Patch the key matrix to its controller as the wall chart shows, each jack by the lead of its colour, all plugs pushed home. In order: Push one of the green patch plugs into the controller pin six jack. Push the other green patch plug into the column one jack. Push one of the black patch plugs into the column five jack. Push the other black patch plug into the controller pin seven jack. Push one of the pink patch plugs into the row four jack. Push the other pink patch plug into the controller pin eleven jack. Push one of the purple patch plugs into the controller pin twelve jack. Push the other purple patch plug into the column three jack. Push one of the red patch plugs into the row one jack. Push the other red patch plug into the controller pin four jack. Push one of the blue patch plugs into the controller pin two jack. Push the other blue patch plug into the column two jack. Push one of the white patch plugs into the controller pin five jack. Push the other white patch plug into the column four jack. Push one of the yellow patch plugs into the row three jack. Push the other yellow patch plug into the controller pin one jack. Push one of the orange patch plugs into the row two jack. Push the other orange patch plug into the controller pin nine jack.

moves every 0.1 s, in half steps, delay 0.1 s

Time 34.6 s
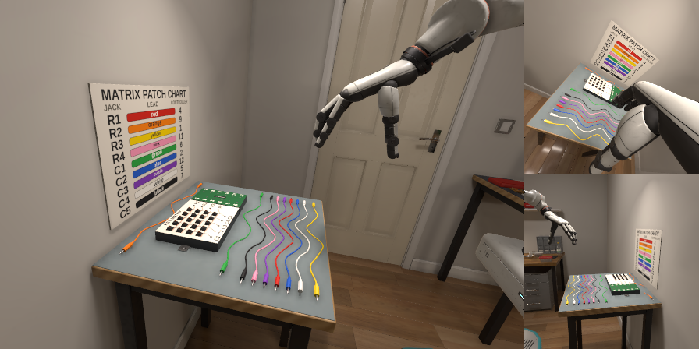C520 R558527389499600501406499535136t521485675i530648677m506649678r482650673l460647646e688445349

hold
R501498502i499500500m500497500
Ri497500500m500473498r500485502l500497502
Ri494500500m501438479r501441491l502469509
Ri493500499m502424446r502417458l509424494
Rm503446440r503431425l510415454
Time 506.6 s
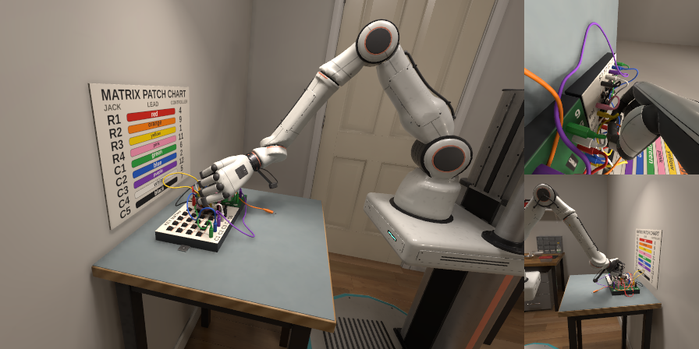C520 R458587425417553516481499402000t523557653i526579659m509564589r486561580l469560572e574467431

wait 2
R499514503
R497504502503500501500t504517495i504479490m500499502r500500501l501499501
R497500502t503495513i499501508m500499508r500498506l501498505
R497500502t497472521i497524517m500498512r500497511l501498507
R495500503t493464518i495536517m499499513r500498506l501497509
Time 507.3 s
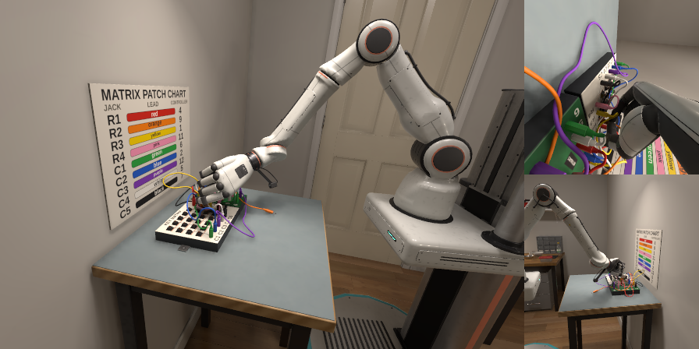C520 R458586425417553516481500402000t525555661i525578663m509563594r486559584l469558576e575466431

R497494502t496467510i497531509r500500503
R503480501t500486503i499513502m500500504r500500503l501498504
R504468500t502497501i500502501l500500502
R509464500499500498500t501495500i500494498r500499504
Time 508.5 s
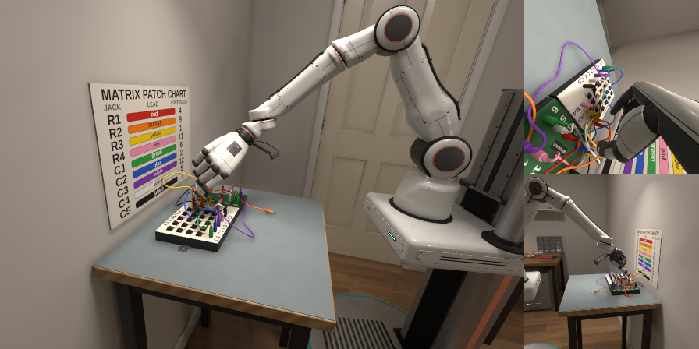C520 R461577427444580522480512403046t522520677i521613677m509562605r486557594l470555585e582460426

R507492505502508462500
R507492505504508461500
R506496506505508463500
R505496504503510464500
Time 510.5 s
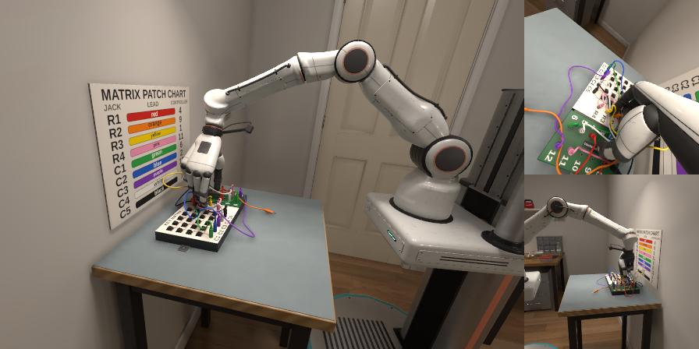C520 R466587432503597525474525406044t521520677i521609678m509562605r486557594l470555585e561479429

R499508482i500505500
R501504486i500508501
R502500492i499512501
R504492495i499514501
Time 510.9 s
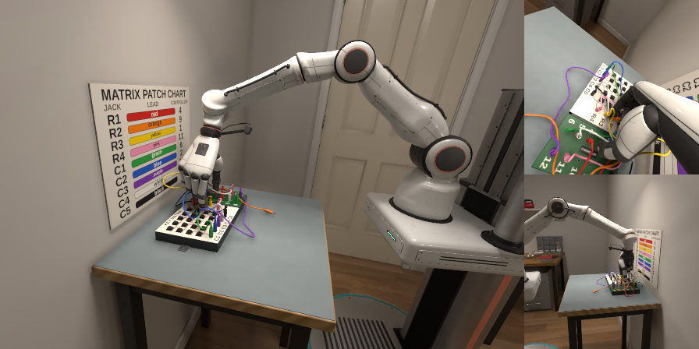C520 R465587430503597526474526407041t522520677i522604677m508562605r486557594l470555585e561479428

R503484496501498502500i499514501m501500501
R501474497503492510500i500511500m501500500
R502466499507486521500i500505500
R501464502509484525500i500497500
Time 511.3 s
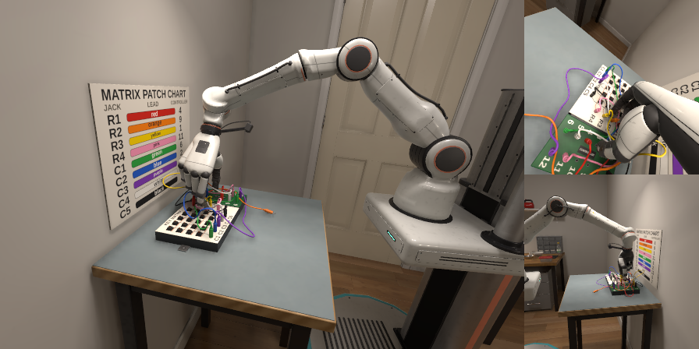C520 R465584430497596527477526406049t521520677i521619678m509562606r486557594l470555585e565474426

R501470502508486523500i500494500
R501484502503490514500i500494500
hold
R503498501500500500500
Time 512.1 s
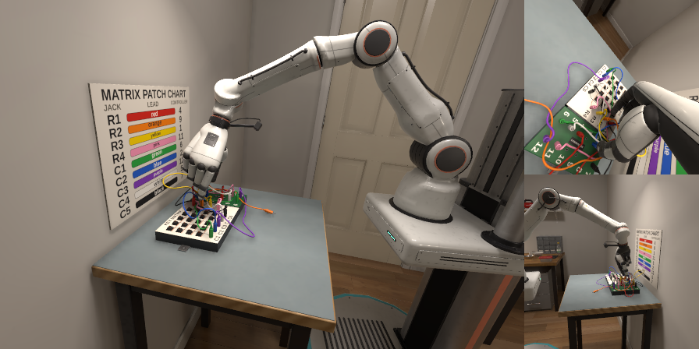C520 R464578430481593531481527406045t521520676i521611675m509562606r486557594l470555585e571468425

R506494494493494524500t501508484i502490484
R508492493492494532500t500502492i502490493
R508494493492494534500t501504492i501490499
R507496492492494534500t502510494i502488500
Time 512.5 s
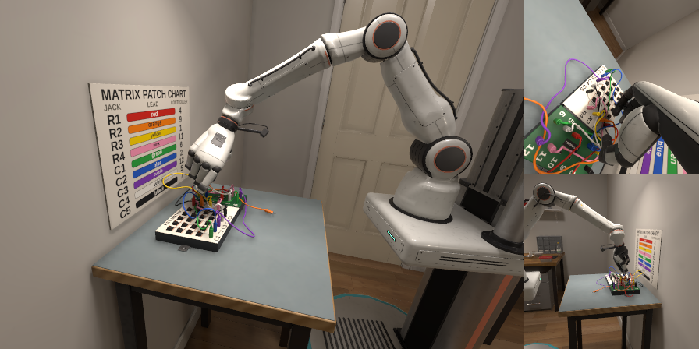C520 R463577428462589525481519404028t522529660i524596657m509562606r486557594l470555585e579462426

R505496493492494534500t502511495i501494500
R506498494492494534500t501508499i501495500
R507498492492496534500t500506500
R505498493493498536500t500499500i500498499l500500499
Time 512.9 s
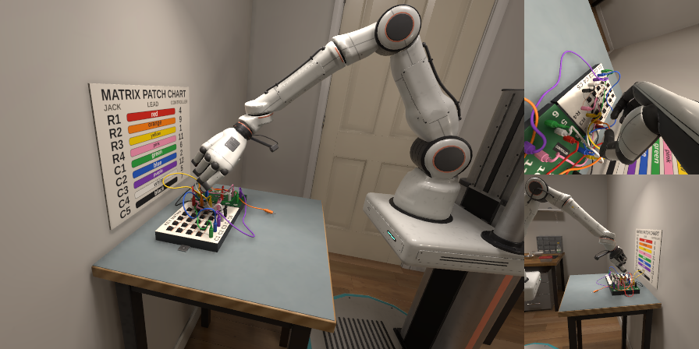C520 R463576426439577518481508402012t524541655i525587657m509562606r486557594l470555585e584458427

R502502495495498532500t500506497i501491496m500500497r500501497l500500497
R501508497497498527500t500502500i499500500m499500500r500501500l500500499
R499514498498498522500t500505500r500500501l500500501
R498518501502500515500t501504499i500499499m499500500r499500500l500500501
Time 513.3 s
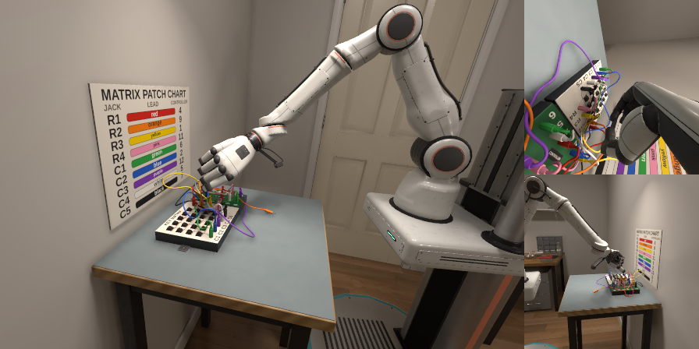C520 R462577424423562515481500402006t524545654i526583656m509562605r486557593l470555583e583459428

R497518499502500512500t501511496i502490495m500500495r500500496l501501497
R497518499502500512500t500501501i500501501m500499500r500500501l501500500
R497520502501500511500m500500502r500500502
R492520502i499507503
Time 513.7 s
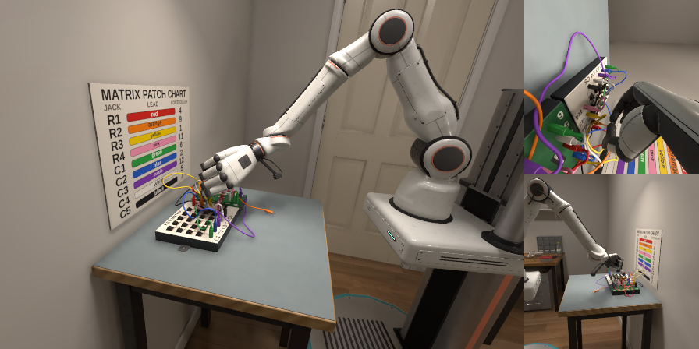C520 R461581425418554517480500402000t525551653i526581655m509561603r486557593l470556583e579462429

R490520503501500502500
R489518501t500499500
R494514501
R497506502
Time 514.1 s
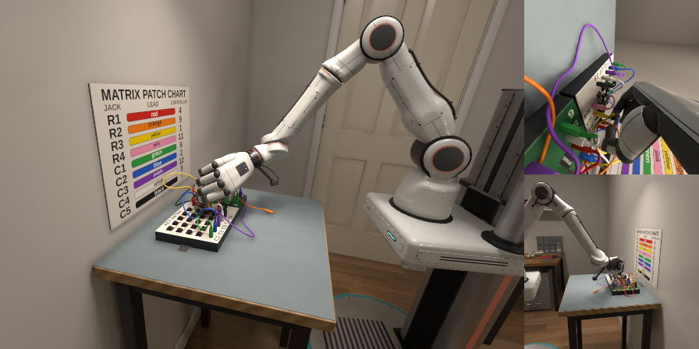C520 R458585425417553517480500402005t524548655i526586657m509562605r486557594l470555584e575465430

R498502501
hold
hold
hold
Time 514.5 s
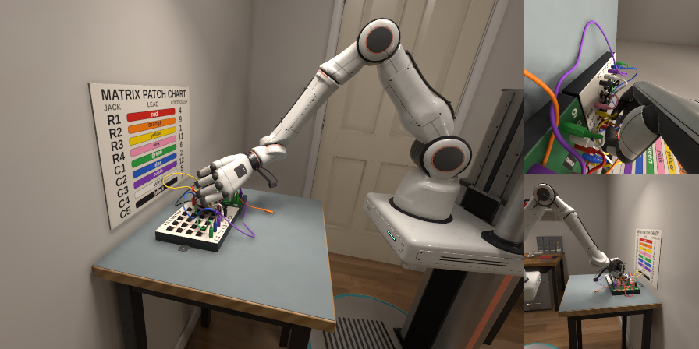C520 R457586425417553517480500402005t524548655i526586657m509562605r486557594l470555584e575466430

Rt500506500i500495500
hold
Ri500495500
Rt500503500i500495500
Rt500503500i501495500m500500501
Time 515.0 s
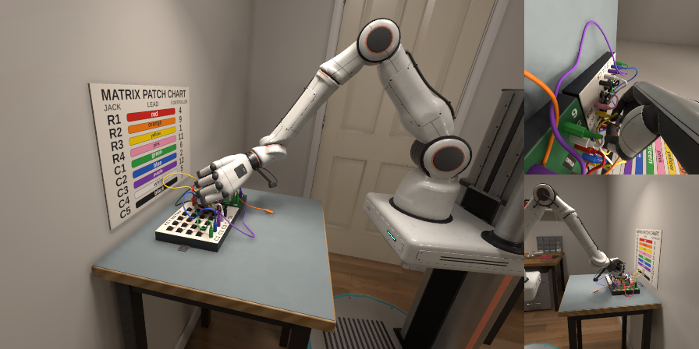C520 R457586425417553517480500402000t524554655i526580657m509562605r486557594l470555584e575466430

Rt500503500i501494500
Rt500499499i500499499
Rt501508496i501491495m500500498r500500498l500500499
Rt502518490i503482489m500500495r500500496l500500496
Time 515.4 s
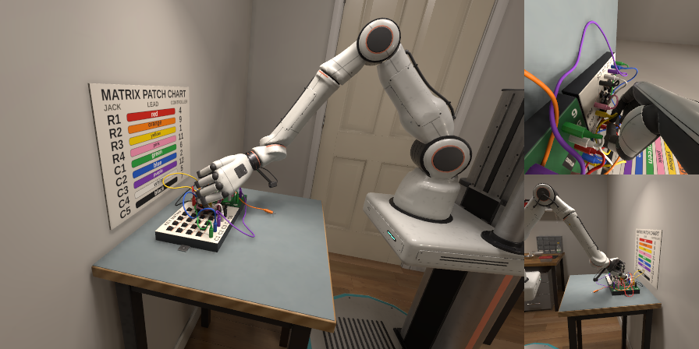C520 R458586425417553517480500402000t524554654i526577657m509561605r486557594l470555584e575466430

Rt503520489i504480488r500500496l501500496
R501500502t503521489m500500495r500500496l501501496
R501504502i503479486m500500496r500500496l501501496
R503506501t503521488m500500496r500501496
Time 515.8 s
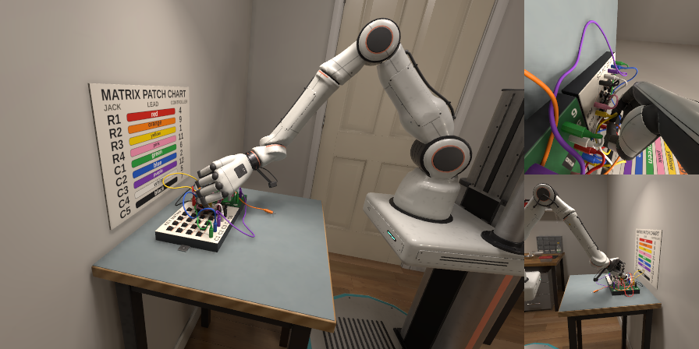C520 R457586425417553517480500402000t524555655i526578657m509562598r486557587l470557578e575466430

R503510501t503522488i504478486m500500496r500501496l500501497
R504514500499500498500t504522487i505477485m500500496r500501496l500501497
R507518501t504523487m500500496r500501496l500501497
R509518500i505477485m500501496l500501497
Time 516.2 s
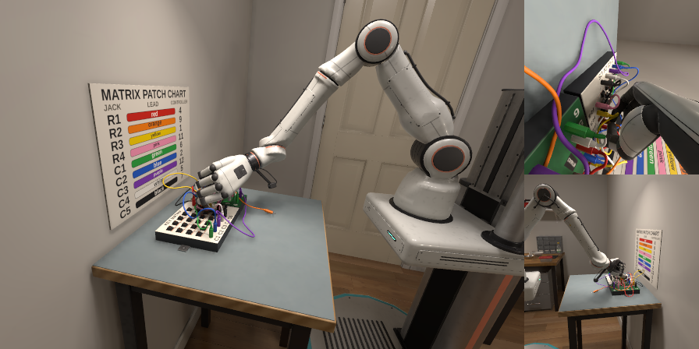C520 R457587425417553516481500402000t523556654i526577657m509562593r486558582l469558574e574467431

R509520500500500496500t505524486i505476484r499501497l500501498
R509524500m500502498r499502498
R509526500
R509528500
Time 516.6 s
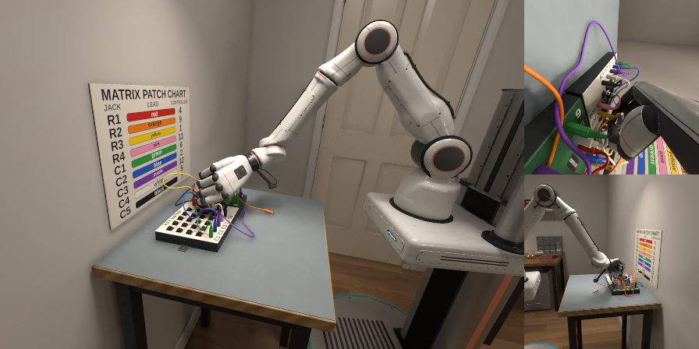C520 R457588425417553516481500402000t522556654i526577657m509564590r486560580l469559573e573467431

Rm500500499r500502499l500501499
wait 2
R506520499t506522489i505478487m500500501r499500500l501499501
R504510500500500500500t504505506i500494504m500499506r500497504l500500503
R503492501t497479519i496522518m500496509r500497510l502496507
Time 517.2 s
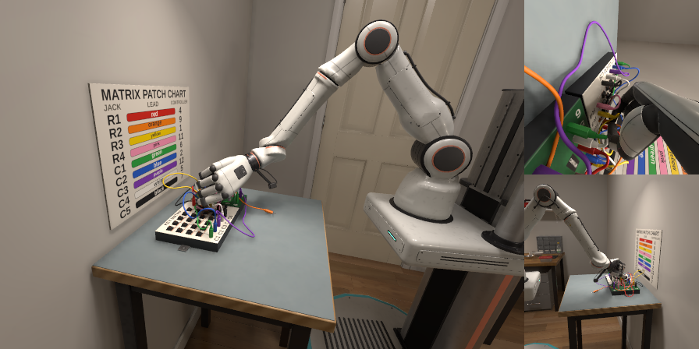C520 R458587425417554516481499402000t523556659i526577661m509563593r486559582l468559574e574467431

R501474502501500502500t496466519i496534518m500499513r500497511l501497510
R501460502502500499500t499463514i497535512
R517454497500500496500t501481504i499517503m500501507r500499504l500499505
R533450493499500489500t502495501i500504501r500500503l501500502
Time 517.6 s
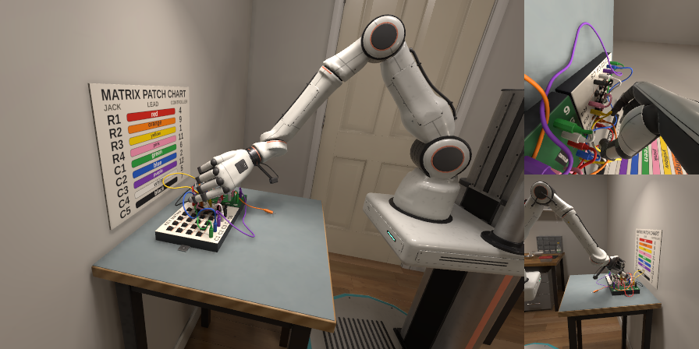C520 R459580425418555516481500402047t521520677i522614678m509562604r486557592l469556583e579462429

R543450492496500481500
R550452491494500473500i500499500
R554452490493500467500
R554450490492500465500t500499500
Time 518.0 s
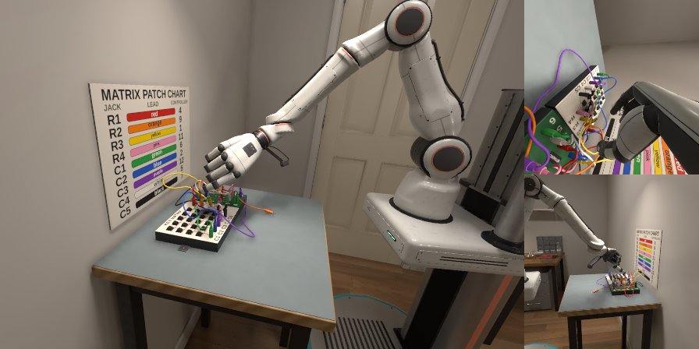C520 R472570422431571513481500402045t521521676i522613678m509561606r486557594l470556584e592454426

R552446494491500464500
R547444499491500464500
R543438503490500462500
R539434508489498460500
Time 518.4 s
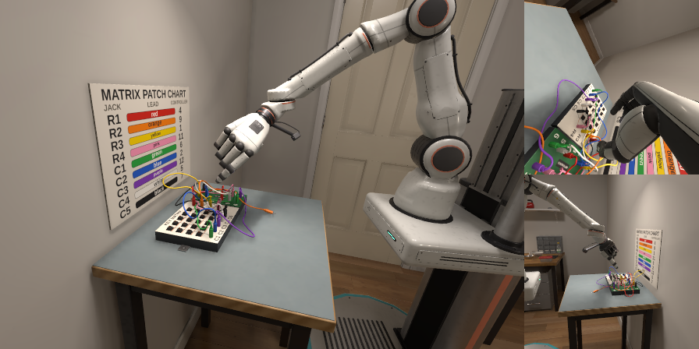C520 R483558422453588507481498402046t521520676i522613678m509561606r486557594l470556584e601450424

R536432514491496459500
R536442519489494456500
R537454521489494451500
R539476524491492450500
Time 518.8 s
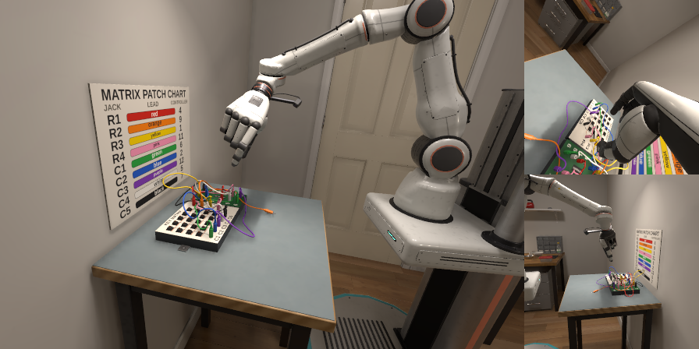C520 R493547425483599499485496401046t521520676i522613678m509561606r486557594l470556584e597452426

R539500524493490451500
R541528525495488450500
R541552525498486451500
R539574521498484455500
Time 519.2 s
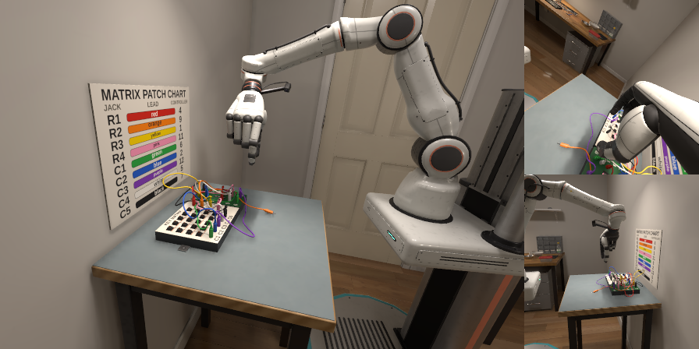C520 R502552430515599496492497400046t521520676i522613678m509561606r486557594l470556584e583460432

R537588516499482462500
R536596514502484467500
R532598512504484470500
R528596509505486476500
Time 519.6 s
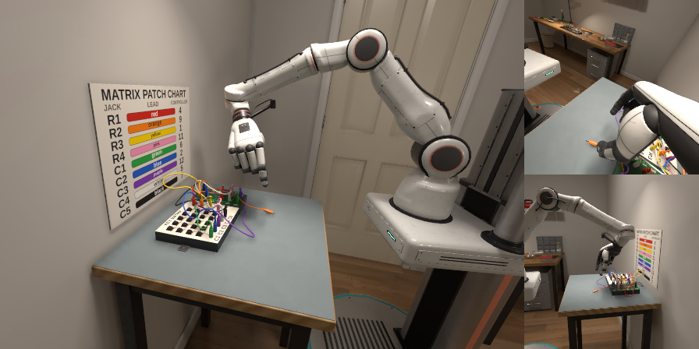C520 R511575434542591501505499400046t521520676i522613678m509561606r486557594l470556584e568474436

R523592508504488482500
R515580506503492489500
R509568504502494495500
R505544502
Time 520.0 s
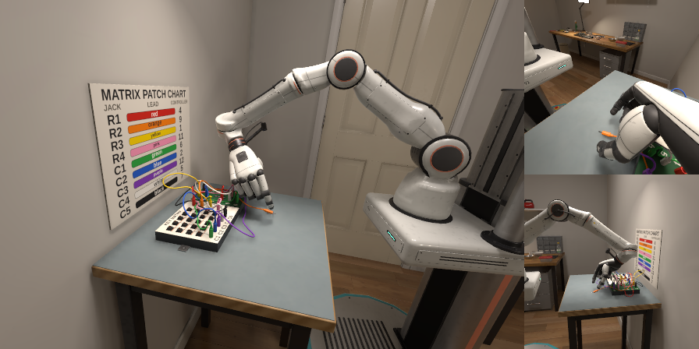C520 R514591436550587505510499401046t521520676i522613678m509561606r486557594l470556584e559486438

R503526501
R500508500501500502500
hold
R502498499
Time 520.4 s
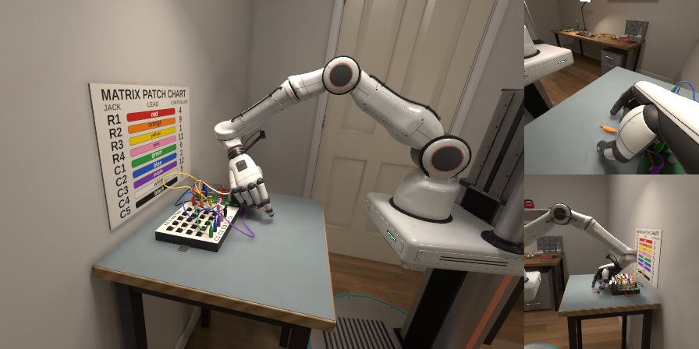C520 R514594436550586505511500401046t521520676i522613678m509561606r486557594l470556584e558487438

hold
Rt500501499i500497495
R502504499t500506492i500492485
R502510499t502511483i502489480
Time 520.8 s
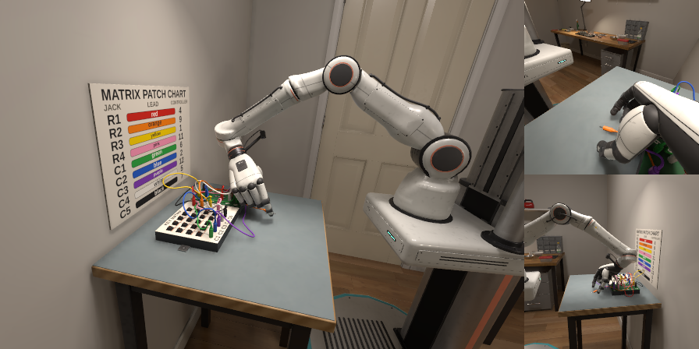C520 R514595435550587505511500401037t522525672i522605667m509561606r486557594l470556584e558487438

R504514500t501507484i502490485
R504518500500498500500t500502491i502490493
R503520498t500505494i501491499
R503520498t502511495
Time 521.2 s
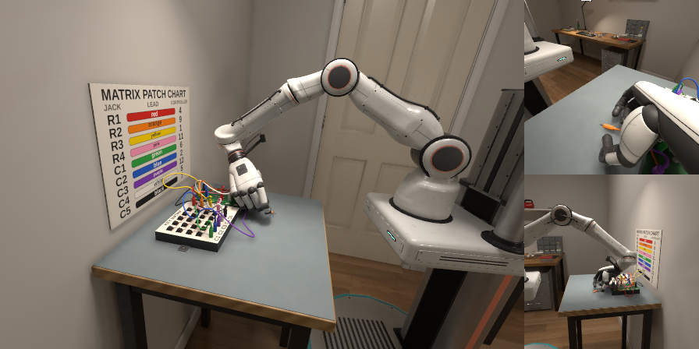C520 R515599435550586505511500401025t522531658i524594656m509561606r486557594l470556584e557490438

R502518499i501495500
R503516501t501507499i500495500
R502512499t500504500i500496500
R502510499t500501500i500498500
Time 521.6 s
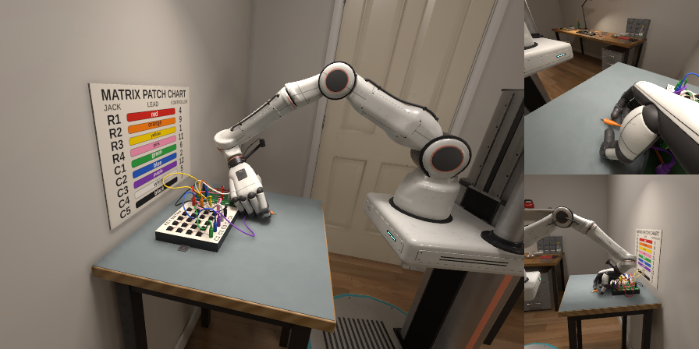C520 R515602435549587505512500401011t524542655i525588657m509561606r486557594l470556584e556491438

Rt500502500
Rt500503500
Rt500501499i500498499
Rt500504498i501494498m500500497r500500497l500500498
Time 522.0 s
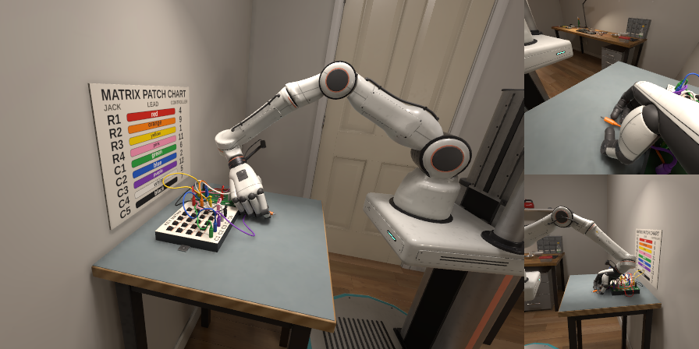C520 R515603435548588505512500401008t524544654i525587657m509561606r486557594l470556584e556491438

Rt501508497i502490496m500499495r500500496l500500496
Rt502515494i503485493r500500496
R500502500t503521491i504480489m500500495r500500496l501501496
Rt502519492i503482491m500500495r500500496l501501497
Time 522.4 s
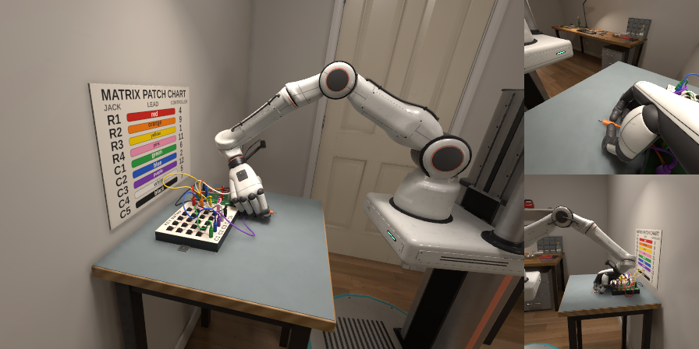C520 R515603435548588506513500401000t525552652i527578654m509561599r486557588l470557579e556491438

Rt502519491r500501496l500501497
Rt503521490i504480489m500500496r500501496l500501497
Rt503522489i503479488m500500496r500501496l500501497
Rt503523488i504478487m500500496r500501496l500501497
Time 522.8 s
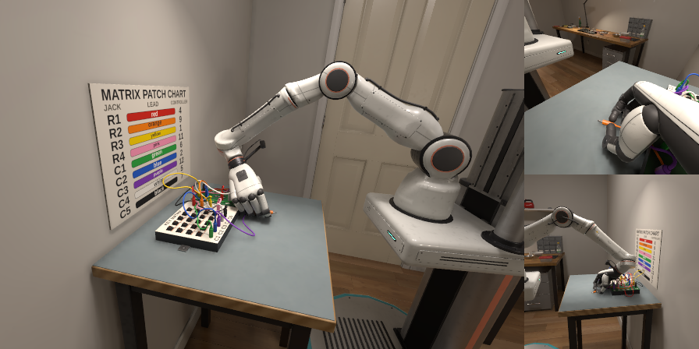C520 R515603435548588506513500401000t525552654i526577656m509561594r486558584l470558576e556491438

Rm500501497r500501496l500501497
R501498502
R501492502m500502498r499502498l500501498
R501480502
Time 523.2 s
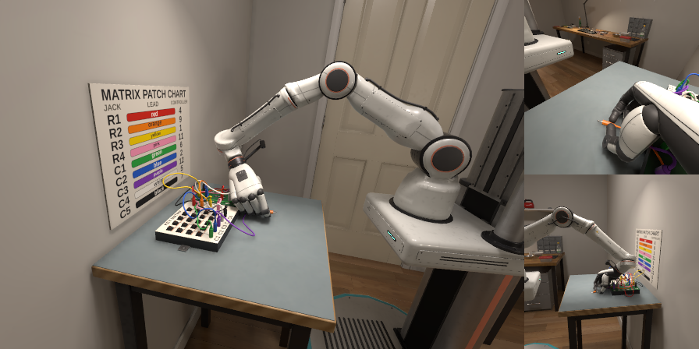C520 R515602435548587506513500401000t525552654i526577656m509562591r486559581l470559573e556491438

R501470502m500502498r499502499
R503466501t503522488i505479487r500502499
R502472499t502518491i503483490m500501498r500502498l500500499
R502484499t502513493i503487492m500501497r500501497l499501498
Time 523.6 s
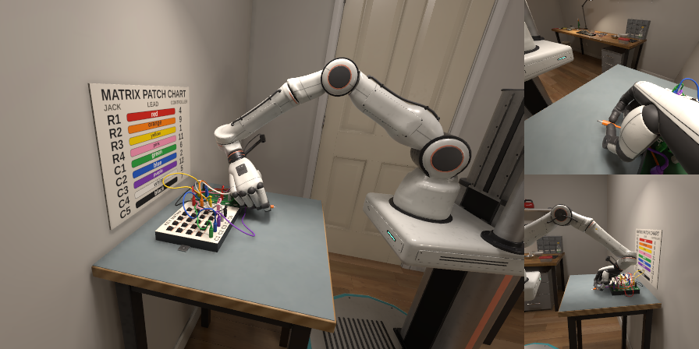C520 R514596435549587506512500401000t524553654i528577657m509564588r486562579l469560572e557488438

Rt501510495i501490494m500501498r499501498l500500499
Rm499500500r499500500
Ri501490494m500499501l501499501
hold
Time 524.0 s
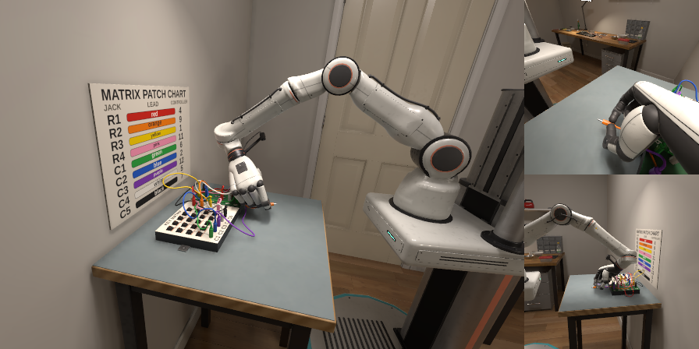C520 R515596435550587505511500401000t524552654i526577656m509564587r485561578l468560571e557488438

R499492503498500505500
R496482505497502511500
R492468507493506520500
R487456510490508531500
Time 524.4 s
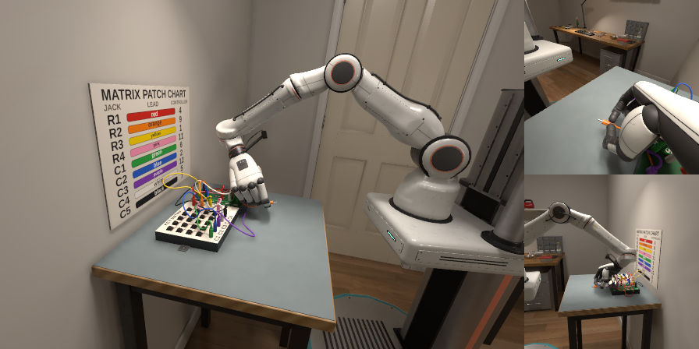C520 R513593436542591502510498400000t524552654i527577656m509564588r485561579l468560571e561483438

R482446512490510540500t502513494i502488493m500500501r500500501l501500501
R477440513489512545500t502511494i502489493
R476440514488512548500t502510495i502490494
R477444515489512550500t502511494i502489493
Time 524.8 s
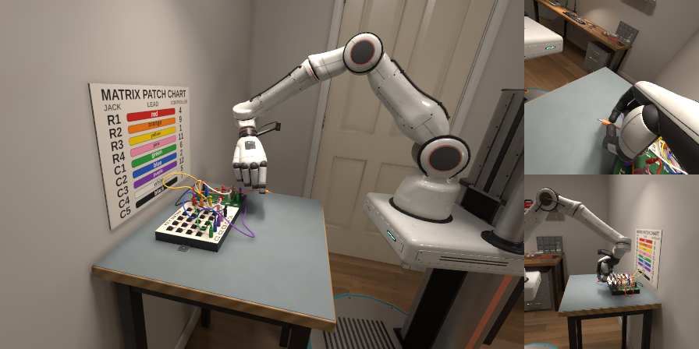C520 R506581438510599492503492400000t524552654i527577656m509564588r485561580l469560572e574469439

R477446515491512549500r500500499
R476448514492514548500t502514493i502487492
R471450514493516550500
R471452514496516550500t502511495i502489494
